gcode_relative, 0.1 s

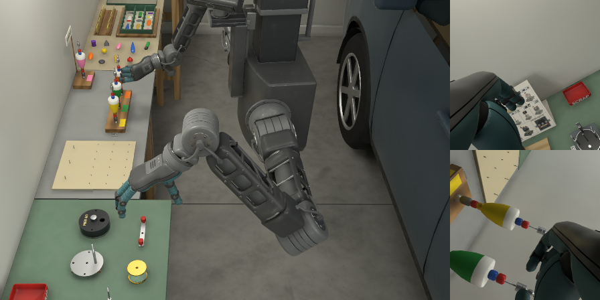R 466 -543 195, 83 -47 -31, 49 87 -1, 15, tips 17 26 107, 17 68 108, 7 44 74, -10 40 66. L 382 529 551, 0 0 -100, -100 0 0, 96, tips 15 12 123, 21 -106 124, 4 -106 125, -13 -107 122. Base. Camera 375 1339 1389, -14 -75 -65, -99 15 4

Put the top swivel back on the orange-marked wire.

T1 G91 G1 X-3.8 Y-20.7 Z1.2 A-0.7 B-1.0 C-1.6 S15.0
